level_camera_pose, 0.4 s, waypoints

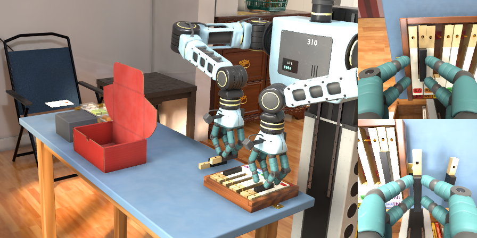R 158 517 1315, 0 100 0, -58 0 81, 7, tips 19 -11 130, 19 12 130, -19 12 130, -19 -11 130. L 247 527 1149, 0 100 0, -56 0 83, 21, tips 19 19 131, 19 -18 131, -19 -18 131, -19 19 131. Base. Camera 595, 1 31 95, 100 -3 0
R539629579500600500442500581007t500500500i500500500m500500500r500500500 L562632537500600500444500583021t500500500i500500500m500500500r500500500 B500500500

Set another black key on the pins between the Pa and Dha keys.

R546628558500600500441500581000t500510496i500482491m500483492r500517492 L576631525500600501444500583021i500499500m500499500r500501500
